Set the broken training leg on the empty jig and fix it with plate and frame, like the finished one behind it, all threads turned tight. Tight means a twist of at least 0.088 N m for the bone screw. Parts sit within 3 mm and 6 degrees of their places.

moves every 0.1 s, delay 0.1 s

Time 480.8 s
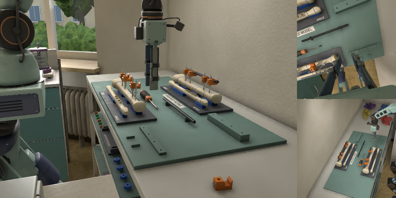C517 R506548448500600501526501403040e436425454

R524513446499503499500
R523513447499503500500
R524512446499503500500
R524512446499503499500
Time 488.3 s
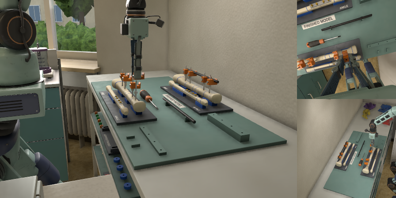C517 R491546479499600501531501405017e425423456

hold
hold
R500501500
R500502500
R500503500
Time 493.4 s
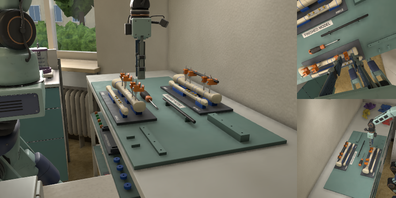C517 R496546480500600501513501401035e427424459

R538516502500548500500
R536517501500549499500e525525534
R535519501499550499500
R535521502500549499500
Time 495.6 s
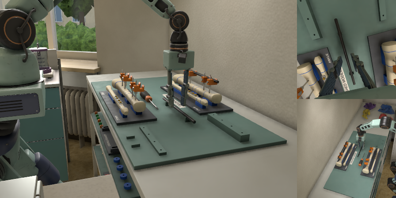C517 R528574482501600500405501468035e456454487

R499505500
hold
hold
R500500500500500500465
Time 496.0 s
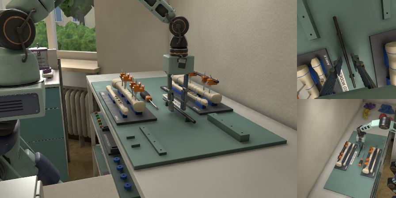C517 R528577482501600501405501468035e457455486

hold
hold
hold
hold
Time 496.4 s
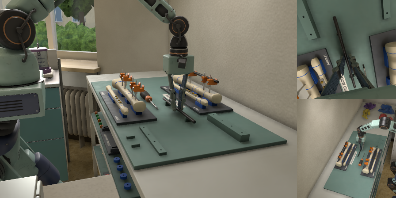C517 R528577482501600501405501468010e457455486

hold
hold
hold
R500492500
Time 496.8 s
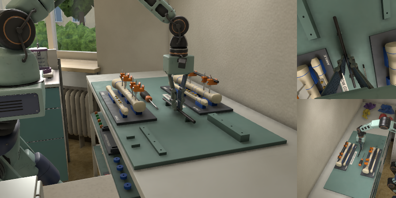C517 R528577482501600501405501468009e457455486

R499482501
R492473505
R483468511e474481502
R472466517
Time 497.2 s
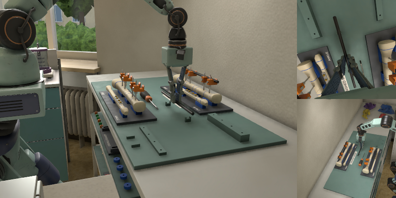C517 R525568483501600501405501468009e453451486

R463468523
R458471526
R455475528
R455477528
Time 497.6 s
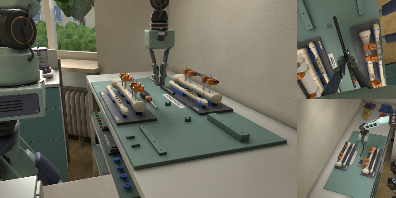C517 R509555493501600501405502468009e436440485

R456480527
R459487525
R466495521
R478503514
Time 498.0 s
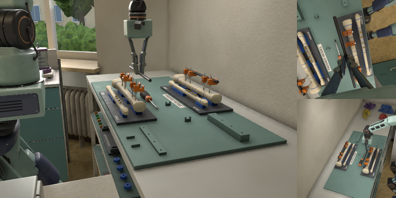C517 R490548504501600501405501468009e419432481

R488507507
R496506502
hold
hold
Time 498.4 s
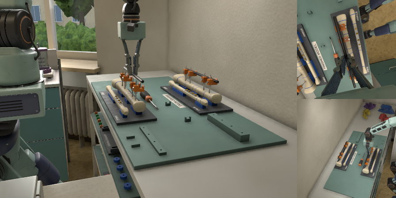C517 R485550507500600501405501468009e416432481

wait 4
R500501500
R500503501499500500500
R500504500
R500505500
R500505500
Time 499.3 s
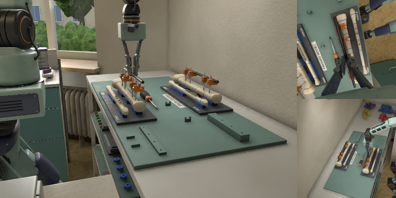C517 R485551507500600500405500468009e416432482

R500504500500500499500
R500504500499500499500
R500504500
R500504501
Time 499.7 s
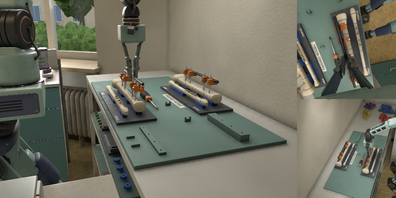C517 R485553507501600500405501468009e416433483

R500504500
R500503500
R500503500
R500503500
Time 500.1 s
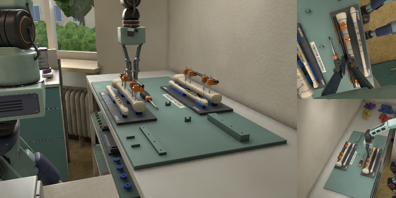C517 R485555507501600499405501468009e417434484

R499503499
R499502499
R499501500
R499501500
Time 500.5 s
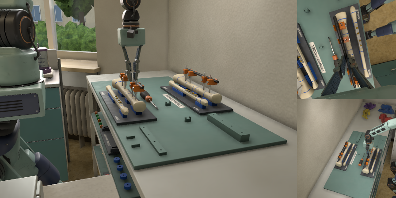C517 R485556507501600499405501468009e417434484

hold
hold
hold
R499501500499499500514
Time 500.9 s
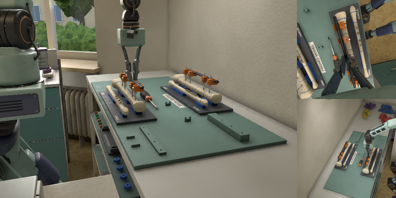C517 R485556507501600500405501469009e417434484

hold
hold
hold
hold
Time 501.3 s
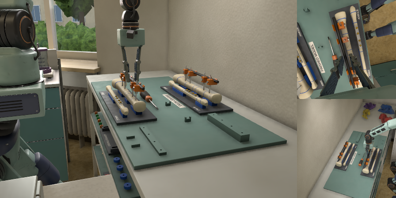C517 R485556507501600499405501468023e417434485

hold
hold
R500491500
R500482500500496500521e494493492
R498478499500480500500e495489484
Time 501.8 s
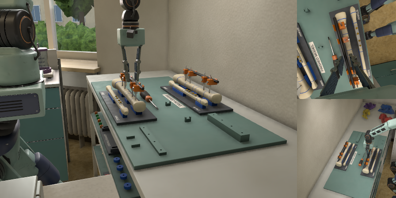C517 R485555507501600499405501468023e417434484

R496480499500464501500e499487477
R495484498500454501500e503487475
R496487498500450501500e504489477
R496490499500450501500e505491480
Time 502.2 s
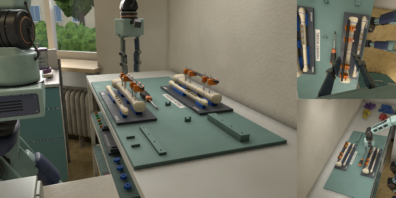C517 R483546507501600500431500428044e416428475

R496490499500450501500e504492481
R496490498500453501500e503493483
R495490498500457501500e502494485
R496492499500468501500
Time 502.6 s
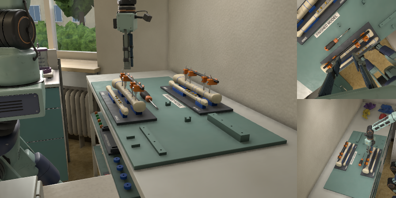C517 R481541506501600500497500400044e418425467

R497494499500479500500
R499497499500490500500
hold
hold
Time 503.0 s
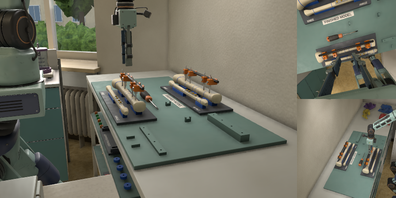C517 R480539505500600501532500405044e418423462

hold
hold
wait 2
R500494500
R500486500
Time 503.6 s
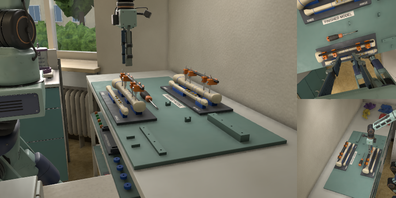C517 R480539505500600500532500405044e418423463

R499478499
R498473498
R495475495
R493479494
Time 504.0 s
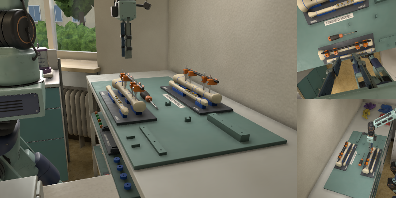C517 R480530505500600501532500405044e416421457

R493487494
R495494495
R497499497
hold
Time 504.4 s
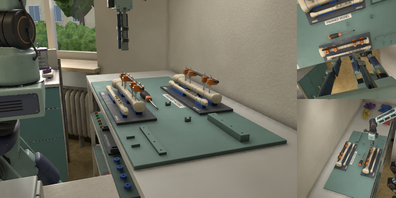C517 R477524502500600501532501405044e414420450

hold
hold
hold
hold
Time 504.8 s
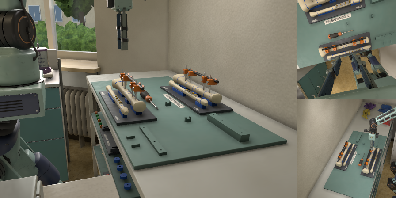C517 R477524502500600501532500405044e414420450

hold
hold
hold
hold
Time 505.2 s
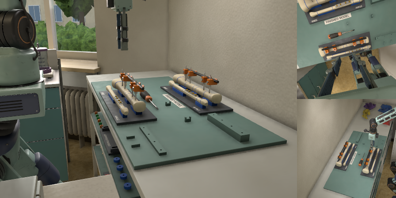C517 R477524502500600500532500405044e414420450

done
